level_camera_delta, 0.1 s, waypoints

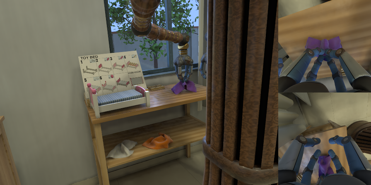R 495 289 1352, 0 100 0, -63 0 -78, 46, tips 0 -33 179, 33 0 179, 0 33 179, -33 0 179. L 296 290 1328, 0 100 0, -63 0 -78, 8, tips 0 14 180, 14 0 180, 0 -13 180, -12 1 180. Base. Camera 1144, -2 26 97, 100 8 0

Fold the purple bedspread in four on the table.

R499500500501500501501t500499500i500500500m500500500r499500500 L498467499500500500492t500477486i468500478m500533477r533500477 B500500500
